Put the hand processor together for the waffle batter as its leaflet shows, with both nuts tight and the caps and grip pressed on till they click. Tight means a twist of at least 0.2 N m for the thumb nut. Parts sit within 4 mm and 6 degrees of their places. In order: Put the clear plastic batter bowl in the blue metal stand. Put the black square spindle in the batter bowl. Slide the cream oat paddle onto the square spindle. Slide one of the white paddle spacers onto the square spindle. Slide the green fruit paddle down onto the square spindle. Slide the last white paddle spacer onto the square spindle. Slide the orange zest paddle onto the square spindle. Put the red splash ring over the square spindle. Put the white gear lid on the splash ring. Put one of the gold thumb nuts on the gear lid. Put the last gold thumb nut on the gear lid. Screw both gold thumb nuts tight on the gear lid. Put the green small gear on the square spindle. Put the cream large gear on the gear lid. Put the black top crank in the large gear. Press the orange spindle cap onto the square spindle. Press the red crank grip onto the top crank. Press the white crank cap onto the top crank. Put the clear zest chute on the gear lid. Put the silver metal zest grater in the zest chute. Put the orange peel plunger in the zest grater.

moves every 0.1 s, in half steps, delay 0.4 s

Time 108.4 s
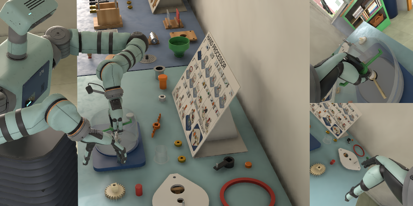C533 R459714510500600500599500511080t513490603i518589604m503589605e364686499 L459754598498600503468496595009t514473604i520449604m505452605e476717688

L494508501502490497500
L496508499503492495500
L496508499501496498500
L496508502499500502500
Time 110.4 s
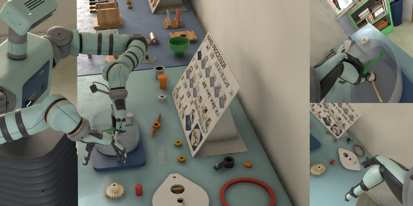C533 R459714510500600500599500511080t513490603i518589604m503589605e364686499 L459755598482598495462498593008t512473604i519450605m505454604e475721694

L497502501494502508500
L496502502496502509500t502496499m501498502
L496502502496502509500
L496504502496502509500
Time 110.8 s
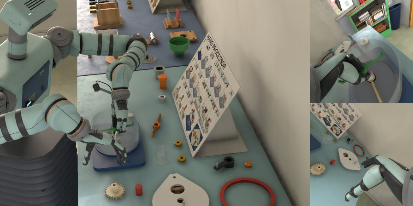C533 R459714510500600500599500511080t513490603i518589604m503589605e364686499 L459755598477597492464499593008t512473604i519450605m505453603e474723696

L496504502497502508500
L494504501497502508500
L494504501
hold
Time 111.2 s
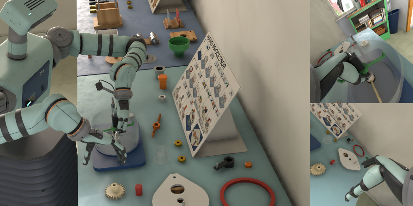C533 R459714510500600500599500511080t513490603i518589604m503589605e364686499 L459755598471595489465500594008t513473604i519450605m505454603e473725697

hold
Lt500497499i500502499m500499501
Lt499500500i500499500m500501500
Lt500501500m500499500
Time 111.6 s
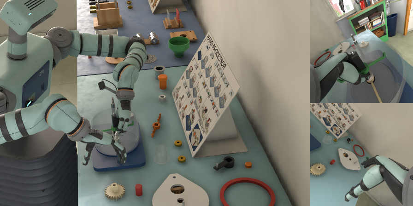C533 R459714510500600500599500511080t513490603i518589604m503589605e364686499 L460755598467594488466500594008t513473604i519450605m505454603e473726698

Lt500502500i500498500m500498501
Lt501502500i500497500m500496501
Lt501503500i500497500m500495502
Lt500508500i500491500m501485503
Lt500512500i500488500m501477503
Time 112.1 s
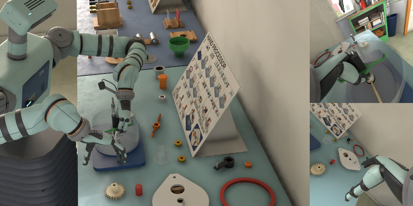C533 R459714510500600500599500511080t513490603i518589604m503589605e364686499 L459756598467594488466500594010t513475605i519449605m505455602e473726698

Lt499509500m501474504
Lm500485502
Lm500499501
Lm500505500
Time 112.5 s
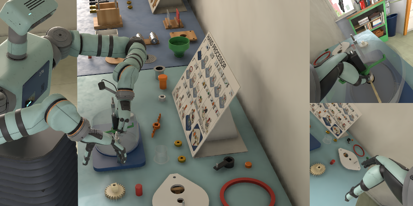C533 R459714510500600500599500511080t513490603i518589604m503589605e364686499 L459756598467594488466500594017t513478605i519445605m505452601e473726698

Lm500505500
hold
L499488502
L499472502
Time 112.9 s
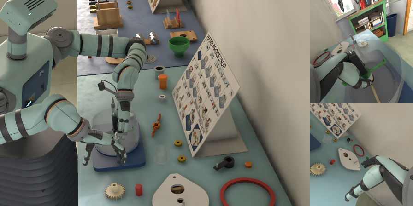C533 R459714510500600500599500511080t513490603i518589604m503589605e364686499 L459756598467594488466500594042t513487605i520435605m506429605e473726698

L499452502
L498434503
L498424503
L499422502
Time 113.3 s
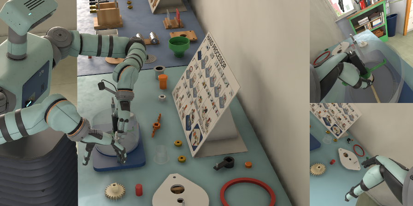C533 R459714510500600500599500511080t513490603i518589604m503589605e364686499 L459755598467594488466500594040t512487605i520435605m506434605e473724698

L499430502
L499442502
L499460502
L499480502
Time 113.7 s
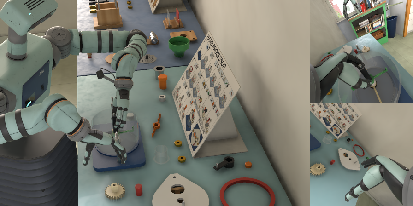C533 R459714510500600500599500511080t513490603i518589604m503589605e364686499 L459740598467594488466500594040t512487605i519435605m506434605e475714697

hold
hold
hold
L498498503
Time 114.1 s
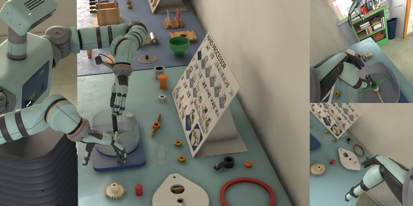C533 R459714510500600500599500511080t513490603i518589604m503589605e364686499 L459730598467594488466500594040t512487605i519435605m506434605e475708696

L500498507t500503500i500497500m500497500
L509498523
L521498543e492516540
L537500571
L549500591
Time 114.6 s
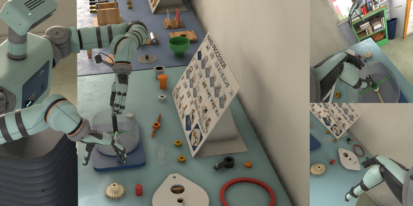C533 R459714510500600500599500511080t513490603i518589604m503589605e364686499 L459730598467594488466500594041t512488605i520434605m506433605e475708696

L555502605
L559504612
L560506615503502492500
L560510615506504485500
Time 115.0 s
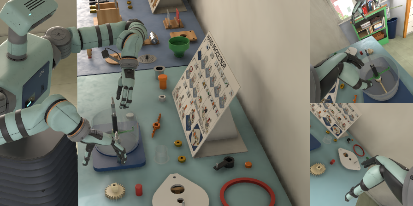C533 R459714510500600500599500511080t513490603i518589604m503589605e364686499 L465730609467594488466500594046t512490604i520432605m506431605e473710705

L558516614510504475500
L556522613512506467500
L554532609515508460500
L550544604517508454500
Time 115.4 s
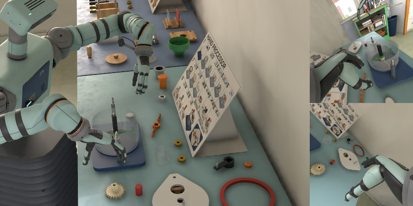C533 R459714510500600500599500511080t513490603i518589604m503589605e364686499 L480732637472596489467501594046t512490604i520432605m506431605e460709730

L540558587514506454500
L528568565512506457500
L516562537509504470500
L504546515507502483500
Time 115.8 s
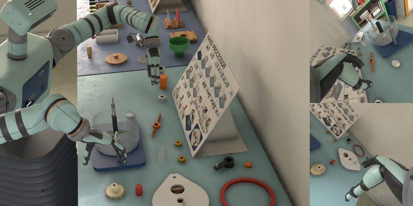C533 R459714510500600500599500511080t513490603i518589604m503589605e364686499 L494740661501600500472501596046t512490604i520432605m506431605e446705743

L499524504504502491500
hold
hold
hold
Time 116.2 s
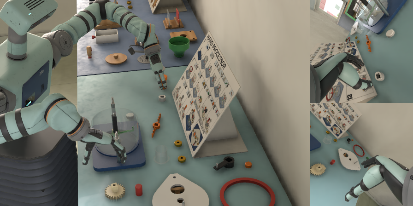C533 R459714510500600500599500511080t513490603i518589604m503589605e364686499 L499754671524597506475500597046t512490604i520432605m506431605e439704748

L499520502502488501500
L500540500501478503500
L500544500499482502500
L500544500500490500500
L497536501
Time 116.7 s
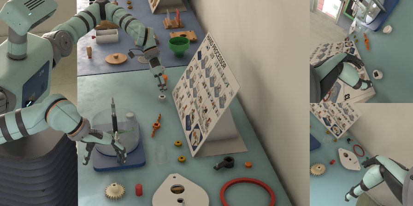C533 R459714510500600500599500511080t513490603i518589604m503589605e364686499 L499755671526596507474500597046t512490604i520432605m506431605e439705748

L497524501
L497512501
hold
hold
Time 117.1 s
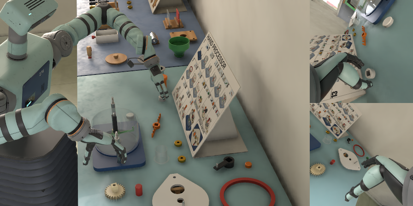C533 R459714510500600500599500511080t513490603i518589604m503589605e364686499 L499766671523597510464500593046t512490604i520432605m506431605e440711748

Lt500494500i501505500m500505500
hold
Lm500505500
Lt500496500i500505500m500505500
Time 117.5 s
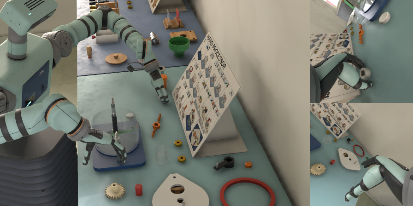C533 R459714510500600500599500511080t513490603i518589604m503589605e364686499 L499768671523597510464500593046t512490604i519432605m506431605e440712747

Lt500496500i500505500m500505500
Lt500496500i500505500m500505500
Lt500496500i500505500m500505500
Lt500496500i500505500m500505500
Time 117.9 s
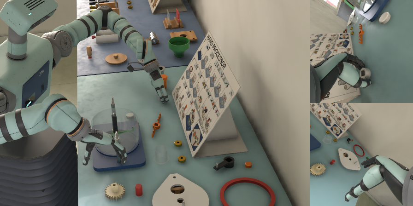C533 R459714510500600500599500511080t513490603i518589604m503589605e364686499 L499768671523597509464500593035t513484605i520436605m506437605e440712747

Lt500496500i500505500m500506500
Lt500500499i500505500m500501500
Li500505500
Lt500495499i500501499m500503498
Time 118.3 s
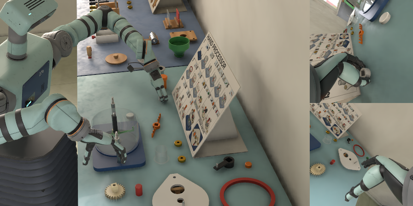C533 R459714510500600500599500511080t513490603i518589604m503589605e364686499 L499768671523597509464500593025t513480605i520442605m506443606e440712747

Lt501490499i499502499m500506498
Lt501485498i499504499m499507498
Lt501486497i499506499m499507498
L499486502
